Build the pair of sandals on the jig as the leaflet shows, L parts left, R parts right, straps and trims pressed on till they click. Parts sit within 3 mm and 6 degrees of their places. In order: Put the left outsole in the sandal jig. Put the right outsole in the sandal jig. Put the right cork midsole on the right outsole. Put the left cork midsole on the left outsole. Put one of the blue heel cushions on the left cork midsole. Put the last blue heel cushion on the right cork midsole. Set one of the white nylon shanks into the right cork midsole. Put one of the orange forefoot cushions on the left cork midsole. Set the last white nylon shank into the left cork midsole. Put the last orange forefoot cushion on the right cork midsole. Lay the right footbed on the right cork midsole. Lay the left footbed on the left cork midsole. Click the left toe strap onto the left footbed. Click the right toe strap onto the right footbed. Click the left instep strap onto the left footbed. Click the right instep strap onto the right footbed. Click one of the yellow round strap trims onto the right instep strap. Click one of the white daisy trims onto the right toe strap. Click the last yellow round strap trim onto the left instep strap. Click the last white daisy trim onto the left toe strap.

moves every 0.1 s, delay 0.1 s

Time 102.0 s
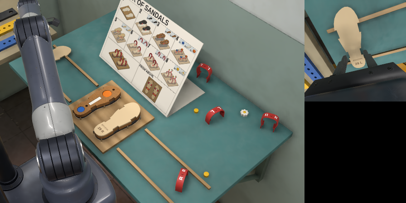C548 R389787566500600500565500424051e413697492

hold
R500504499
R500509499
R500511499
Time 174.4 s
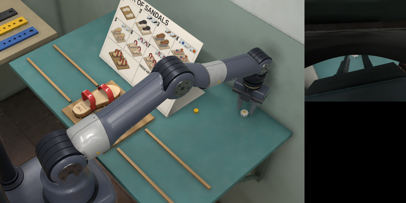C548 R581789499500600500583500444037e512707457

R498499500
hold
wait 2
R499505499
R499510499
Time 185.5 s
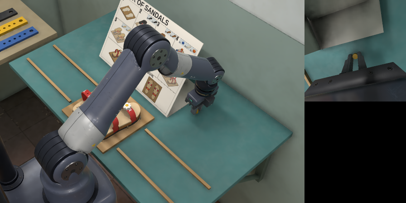C548 R537794501488598513576501565016e495679456

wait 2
R500490499
R497481497500502500500
R485475484500510499500
R470474471500519500500
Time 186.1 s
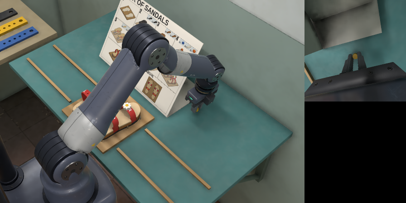C548 R536790501488598513576501565016e493677455

R459474472500525500500
R451475480500529500500
R447479490500531501500
R445481497500534501500
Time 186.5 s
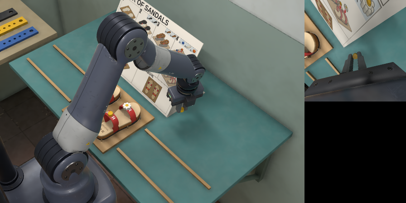C548 R520779491495599516594499534016e478660445

R445484503500535501500
R443485506500536501500
R446488508500534501500
R445489511500534501500
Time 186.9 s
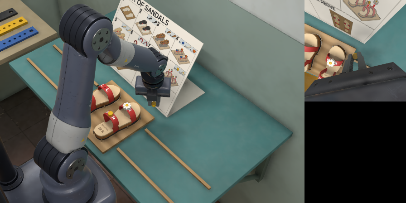C548 R496772491503599517598500483016e459651439

R445491512500532501500
R444492513500530501500
R443493515501526501500
R443496515501521501500
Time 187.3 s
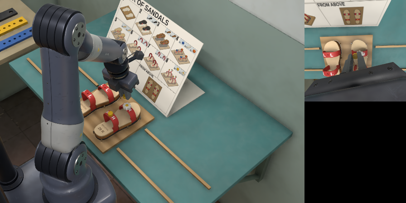C548 R472768497511599513579499439016e446648436

R443499514500513501500
R444502513
R459506508
R479509503
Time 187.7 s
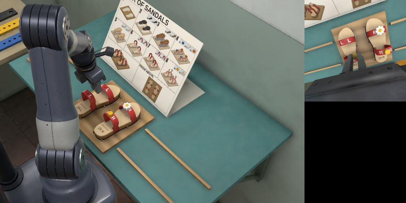C548 R448767503514598511565499424016e438648439

R493507501
hold
hold
hold
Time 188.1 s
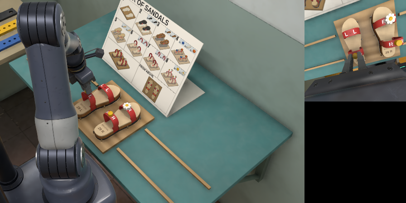C548 R442770504513599511565500424016e436649442

hold
hold
R502500500
hold
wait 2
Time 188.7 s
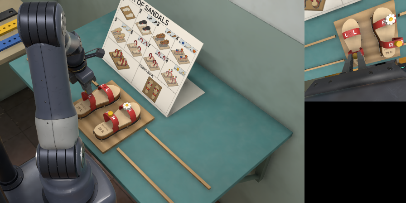C548 R442770504513599511565500424016e437649442

R501501499
R501503499
R501503499
R500502500
R500502500
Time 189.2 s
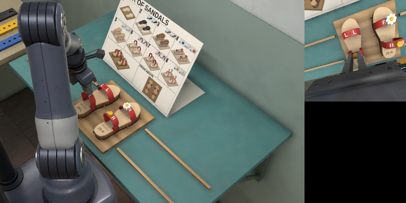C548 R442771504513599511565500424016e437650443

R500503499
hold
R501503499
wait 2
R501501499
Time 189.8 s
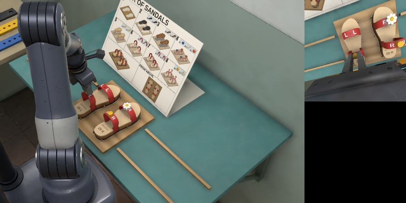C548 R442771504513599511565500424016e437650443

R501500499
R500500499
R500500498
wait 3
R500501500
hold
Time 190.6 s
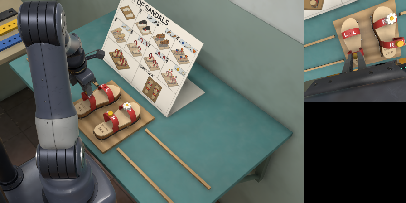C548 R442772504513599511565500424016e437650443

R501502499
R501501499
hold
hold
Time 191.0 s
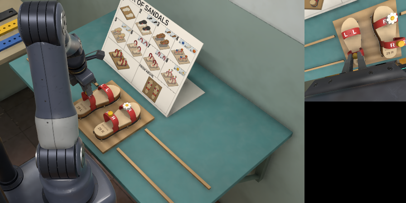C548 R442772504513599511565500424016e437650443

R501502499
R501504499
R501506499
R501507499
R501507499
hold
R501503499500500500500
R501500499
R501499499
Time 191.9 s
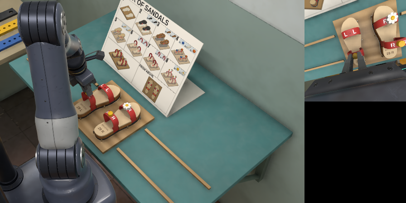C548 R442772504513598512565500424016e436650444

hold
hold
R501499500500500500510
R501499500500500500509
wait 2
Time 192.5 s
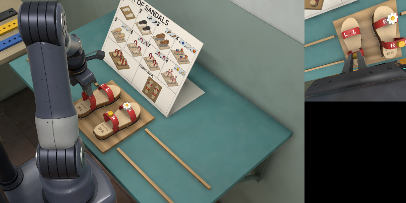C548 R442772504513598511565500424016e437650444

hold
R500500499
hold
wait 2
R501492499
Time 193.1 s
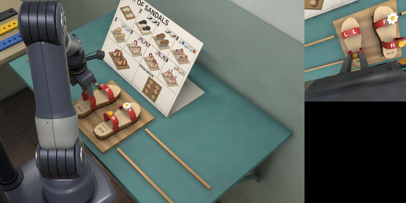C548 R442772504513598511565500424025e437650444

R501484499
R500481499
R500483499
R501490499
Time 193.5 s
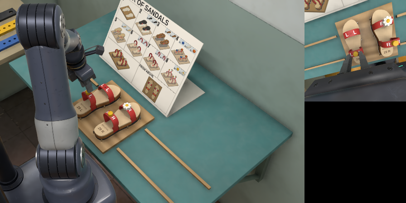C548 R442765504513598511565500424025e437648438

R501496500
hold
hold
B500501500
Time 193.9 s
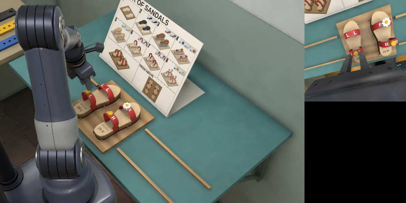C548 R442764504513598511565500424025e437648437

B500508500
B500520500
B499534500
B499546500
